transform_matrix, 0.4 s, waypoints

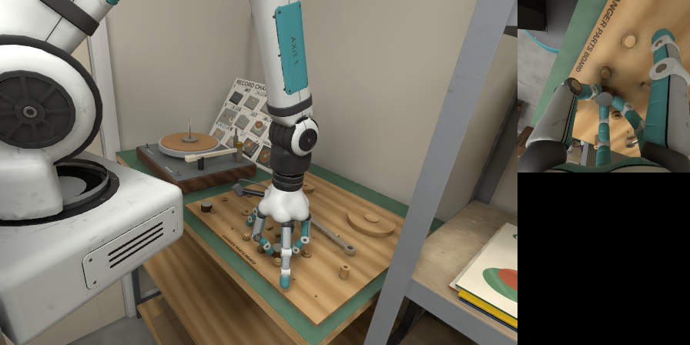R 394 -155 32, 0 0 -100, 77 -64 0, 23, tips 0 -19 145, 98 -32 141, 12 16 146, -11 16 146, -97 -31 141. Base. Camera -91 -349 436, 81 43 -41, 50 -86 8
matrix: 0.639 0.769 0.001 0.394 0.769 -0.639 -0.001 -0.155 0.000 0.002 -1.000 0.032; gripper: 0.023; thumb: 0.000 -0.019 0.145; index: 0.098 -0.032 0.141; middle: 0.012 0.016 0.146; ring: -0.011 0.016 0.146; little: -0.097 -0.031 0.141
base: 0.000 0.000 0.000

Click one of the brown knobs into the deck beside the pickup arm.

matrix: 0.674 0.739 0.001 0.398 0.739 -0.674 -0.002 -0.141 -0.001 0.002 -1.000 0.076; gripper: 0.008; thumb: 0.000 0.007 0.126; index: 0.091 -0.029 0.144; middle: -0.003 -0.004 0.129; ring: 0.004 -0.005 0.130; little: -0.090 -0.029 0.145
